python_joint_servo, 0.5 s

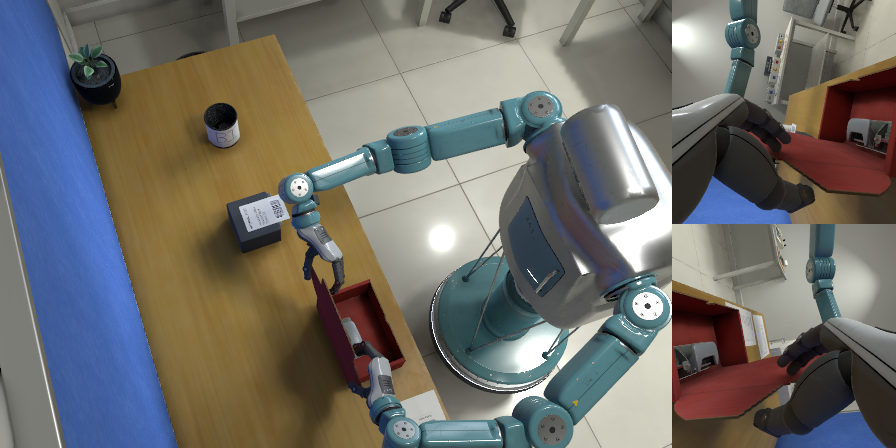R joints 87 10 -47 26 110 -88 -122, 656 -69 200, 33 52 -79, -55 78 29, 55, tips 15 12 124, 21 82 126, 5 82 125. L joints 84 31 -63 52 128 -76 -114, 642 144 199, 39 -47 -79, 45 85 -29, 54, tips 15 -12 125, 21 -81 126, 4 -82 126. Torso joints 238. Base. Camera 860 402 1600, -18 -39 -90, -95 31 6
right.servo_j([1.513, 0.174, -0.812, 0.460, 1.920, -1.530, -2.132])
right.gripper.move(0.055)
right.move_thumb(0.015, 0.012, 0.124)
right.move_index(0.021, 0.082, 0.126)
right.move_middle(0.005, 0.082, 0.125)
left.servo_j([1.465, 0.540, -1.102, 0.901, 2.230, -1.318, -1.996])
left.gripper.move(0.054)
left.move_thumb(0.015, -0.012, 0.125)
left.move_index(0.021, -0.081, 0.126)
left.move_middle(0.004, -0.082, 0.126)
torso.move(0.238)
base.move(0.000, 0.000, 0.000)

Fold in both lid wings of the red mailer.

right.servo_j([1.382, 0.291, -0.810, 0.798, 1.880, -1.357, -1.912])
right.gripper.move(0.052)
right.move_thumb(0.015, 0.015, 0.124)
right.move_index(0.021, 0.081, 0.126)
right.move_middle(0.004, 0.082, 0.125)
left.servo_j([1.403, 0.626, -1.106, 1.097, 2.181, -1.133, -1.856])
left.gripper.move(0.049)
left.move_thumb(0.015, -0.017, 0.124)
left.move_index(0.021, -0.078, 0.125)
left.move_middle(0.004, -0.079, 0.125)
